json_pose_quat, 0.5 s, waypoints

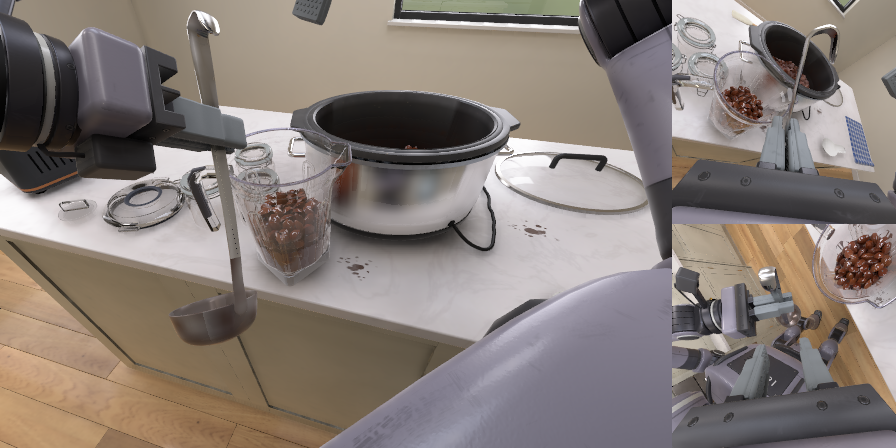R 390 -154 422, -10 52 -85, 33 -79 -52, 40. L 417 -85 311, 33 -78 -52, -67 -59 45, 7. Camera 131 -42 439, 65 -37 -67, -50 -87 0
{"right": {"position": [0.390, -0.154, 0.422], "rotation": [0.275, -0.945, -0.176, 0.003], "gripper": 0.040}, "left": {"position": [0.417, -0.085, 0.311], "rotation": [0.371, 0.832, -0.262, 0.318], "gripper": 0.007}}

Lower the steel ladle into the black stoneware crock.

{"right": {"position": [0.323, -0.154, 0.373], "rotation": [0.274, -0.942, -0.190, 0.037]}, "left": {"rotation": [0.472, 0.864, 0.119, 0.129], "gripper": 0.000}}
